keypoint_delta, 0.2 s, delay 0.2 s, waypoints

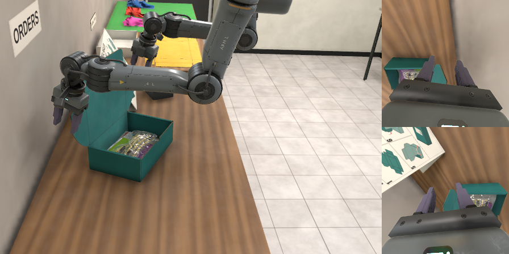R -181 621 1567, -26 96 9, 91 28 -32, 50. L -351 621 1086, -26 96 9, -90 -28 32, 50. Base. Camera 863, 2 49 87, 100 -5 0

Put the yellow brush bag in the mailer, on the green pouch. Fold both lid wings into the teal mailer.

R488500484502502501502501501 L507501517498498501497500500 B500500500
